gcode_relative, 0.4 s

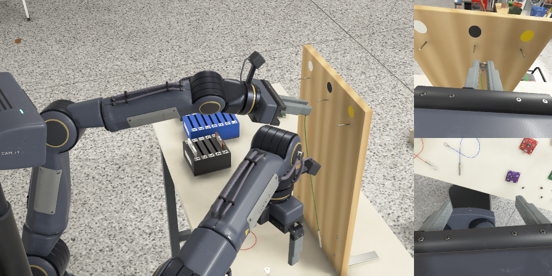R 407 -182 1081, 0 0 -100, 0 -100 0, 110. L 625 -36 1224, 87 -35 -34, -38 -93 0, 12. Camera -148 -755 1905, 47 66 -59, 80 -60 -4

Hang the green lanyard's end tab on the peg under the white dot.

T2 G91 G1 X34.7 Y62.8 Z-0.9 A0.0 B0.1 C0.0 S7.0
